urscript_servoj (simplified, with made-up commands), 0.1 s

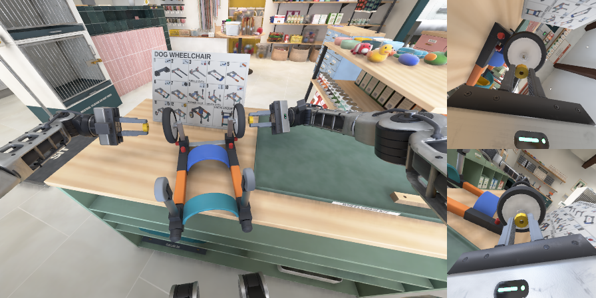R joints 79 35 -110 41 16 86 -159, 565 -166 113, 0 100 0, 71 0 71, 26. L joints 61 40 -56 49 -33 86 21, 554 197 120, 1 -99 -13, 42 -11 90, 26. Torso joints 278. Base. Head -7 43. Camera 122 -10 406, 72 -9 -69, -12 -99 0
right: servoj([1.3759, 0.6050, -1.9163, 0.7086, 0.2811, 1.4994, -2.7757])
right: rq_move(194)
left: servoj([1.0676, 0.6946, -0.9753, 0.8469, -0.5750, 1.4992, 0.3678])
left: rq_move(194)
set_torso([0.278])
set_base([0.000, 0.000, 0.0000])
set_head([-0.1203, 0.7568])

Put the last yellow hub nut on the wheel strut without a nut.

right: servoj([1.3752, 0.6045, -1.9160, 0.7075, 0.2816, 1.5006, -2.7759])
right: rq_move(217)
left: servoj([1.0538, 0.5875, -0.9591, 0.6870, -0.5077, 1.5786, 0.3686])
left: rq_move(216)
set_base([0.000, 0.000, -0.0005])
